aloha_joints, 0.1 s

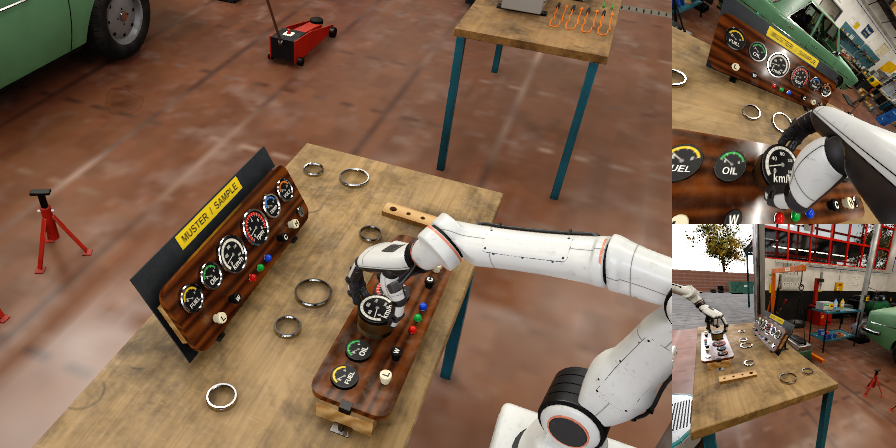R joints 10 -22 131 -26 42 13, 489 -92 117, 0 0 -100, 91 -42 0, 75, tips 21 17 177, 34 113 178, 8 114 178, -15 60 80, -31 59 73. Torso joints 391. Base. Camera 210 843 1114, 29 -72 -62, -92 -40 3
[0.179, -0.385, 2.285, -0.457, 0.735, 0.232, 0.55, 0.021, 0.017, 0.177, 0.034, 0.113, 0.178, 0.008, 0.114, 0.178, -0.015, 0.060, 0.080, -0.031, 0.059, 0.073, 0.391, 0.000, 0.000, 0.000]

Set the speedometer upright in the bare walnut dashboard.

[0.180, -0.383, 2.288, -0.452, 0.728, 0.228, 0.44, 0.024, 0.055, 0.170, 0.032, 0.094, 0.176, 0.008, 0.095, 0.174, -0.015, 0.060, 0.080, -0.030, 0.059, 0.073, 0.391, 0.000, 0.000, 0.000]
